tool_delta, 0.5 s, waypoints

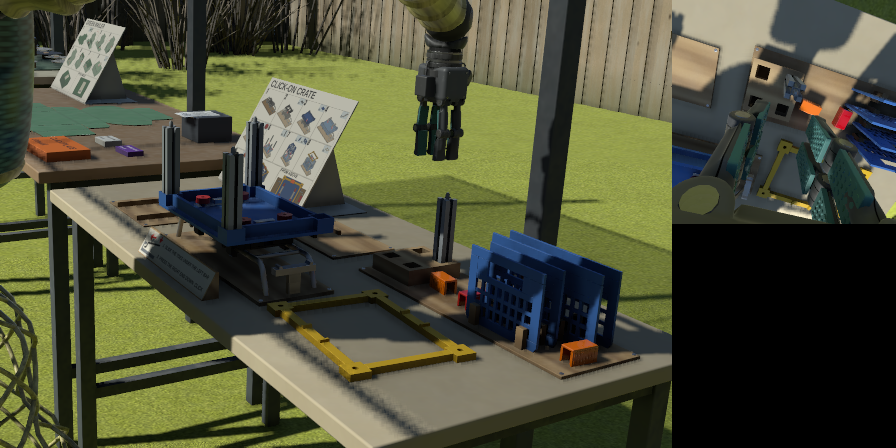R 198 311 1640, -1 100 -1, 54 -1 -84, 40. Base. Camera 562, 1 27 96, 100 -5 0

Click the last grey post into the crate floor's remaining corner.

R527506557499501500500 B500500500
